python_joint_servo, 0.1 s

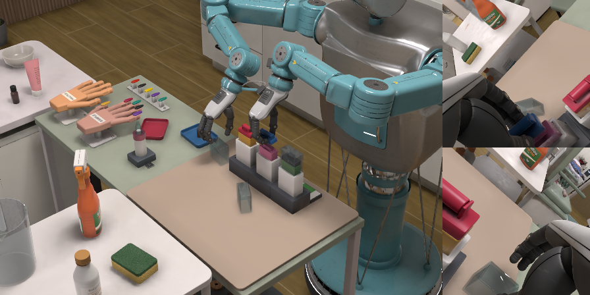R joints 112 61 -111 135 46 -74 89, 478 -236 96, 0 0 -100, 99 -10 0, 45, tips 15 17 124, 21 77 125, 4 77 125. L joints 113 5 -89 103 72 -96 95, 463 -48 185, -14 6 -99, -99 1 14, 17, tips 15 -30 124, 20 -61 125, 4 -62 125. Torso joints 200. Base. Camera 1556 1146 1279, -51 -64 -57, -77 63 -3
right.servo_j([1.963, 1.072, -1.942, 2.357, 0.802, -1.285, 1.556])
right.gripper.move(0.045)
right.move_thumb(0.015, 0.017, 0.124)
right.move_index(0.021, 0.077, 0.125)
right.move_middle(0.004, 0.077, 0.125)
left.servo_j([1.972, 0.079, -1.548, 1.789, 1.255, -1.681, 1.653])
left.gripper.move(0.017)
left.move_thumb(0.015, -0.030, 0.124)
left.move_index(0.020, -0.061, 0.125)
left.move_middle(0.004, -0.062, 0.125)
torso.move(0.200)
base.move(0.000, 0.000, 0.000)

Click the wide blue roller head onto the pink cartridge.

right.move_middle(0.004, 0.076, 0.125)
left.servo_j([1.966, 0.077, -1.543, 1.771, 1.270, -1.682, 1.645])
left.gripper.move(0.002)
left.move_thumb(0.017, -0.056, 0.115)
left.move_index(0.020, -0.045, 0.119)
left.move_middle(0.005, -0.055, 0.122)
